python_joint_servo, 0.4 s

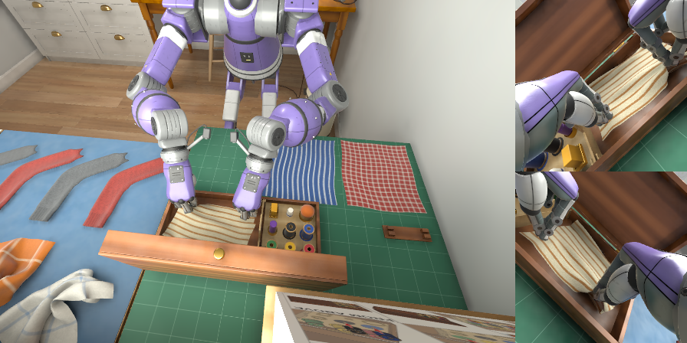R joints 98 20 -51 78 38 -75 28, 691 -62 803, 4 1 -100, 97 25 4, 0, tips 13 38 125, 18 44 123, 6 49 125, -10 43 56. L joints 99 23 -53 77 41 -73 28, 695 83 802, 3 0 -100, -97 24 -3, 0, tips 16 -47 124, 26 -47 125, 6 -46 125, -10 -41 57. Torso joints 272. Base. Camera 978 147 1379, -58 -7 -81, -11 99 0
right.servo_j([1.707, 0.341, -0.890, 1.360, 0.658, -1.302, 0.489])
right.gripper.move(0.000)
right.move_thumb(0.013, 0.038, 0.125)
right.move_index(0.018, 0.044, 0.123)
right.move_middle(0.006, 0.049, 0.125)
right.move_ring(-0.010, 0.043, 0.056)
left.servo_j([1.730, 0.394, -0.925, 1.351, 0.711, -1.271, 0.486])
left.gripper.move(0.000)
left.move_thumb(0.016, -0.047, 0.124)
left.move_index(0.026, -0.047, 0.125)
left.move_middle(0.006, -0.046, 0.125)
left.move_ring(-0.010, -0.041, 0.057)
torso.move(0.272)
base.move(0.000, 0.000, 0.000)

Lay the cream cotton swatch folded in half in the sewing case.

right.servo_j([1.721, 0.337, -0.885, 1.358, 0.665, -1.317, 0.486])
right.move_thumb(0.018, 0.068, 0.112)
right.move_index(0.020, 0.036, 0.119)
right.move_middle(0.005, 0.037, 0.118)
left.servo_j([1.743, 0.391, -0.919, 1.350, 0.718, -1.286, 0.482])
left.move_thumb(0.016, -0.052, 0.121)
left.move_index(0.022, -0.046, 0.124)
left.move_middle(0.006, -0.046, 0.123)
left.move_ring(-0.010, -0.041, 0.061)
